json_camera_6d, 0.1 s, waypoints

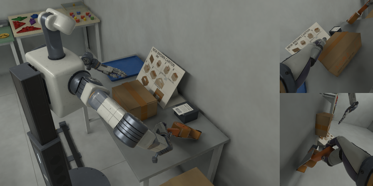R 149 206 1385, 62 1 78, -68 -48 55, 16, tips 16 29 124, 25 60 125, 8 61 126, -11 43 56, -22 42 51. L -189 -72 1723, 24 85 48, -97 22 10, 29, tips 55 -104 74, 27 -144 97, 4 -154 102, -18 -144 97, -40 -123 85. Base. Camera 1154, 0 -80 -59
{"right": {"position": [0.149, 0.206, 1.385], "rotation": [-0.380, 0.878, 0.291, -0.685, -0.478, 0.550], "gripper": 0.016, "thumb": [0.016, 0.029, 0.124], "index": [0.025, 0.060, 0.125], "middle": [0.008, 0.061, 0.126], "ring": [-0.011, 0.043, 0.056], "little": [-0.022, 0.042, 0.051]}, "left": {"position": [-0.189, -0.072, 1.723], "rotation": [0.016, 0.486, -0.874, -0.970, 0.219, 0.104], "gripper": 0.029, "thumb": [0.055, -0.104, 0.074], "index": [0.027, -0.144, 0.097], "middle": [0.004, -0.154, 0.102], "ring": [-0.018, -0.144, 0.097], "little": [-0.040, -0.123, 0.085]}, "base": [0.000, 0.000, 0.000]}

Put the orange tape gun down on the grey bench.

{"right": {"position": [0.125, 0.269, 1.408], "rotation": [-0.378, 0.882, 0.280, -0.691, -0.471, 0.549], "gripper": 0.001, "thumb": [0.015, 0.066, 0.107], "index": [0.020, 0.041, 0.116], "middle": [0.006, 0.044, 0.117], "ring": [-0.011, 0.042, 0.056], "little": [-0.021, 0.041, 0.052]}, "left": {"position": [-0.189, -0.072, 1.723], "rotation": [0.016, 0.486, -0.874, -0.970, 0.219, 0.105], "gripper": 0.029, "thumb": [0.054, -0.104, 0.075], "index": [0.026, -0.144, 0.097], "middle": [0.004, -0.154, 0.102], "ring": [-0.018, -0.145, 0.097], "little": [-0.040, -0.123, 0.086]}, "base": [0.000, 0.000, 0.000]}
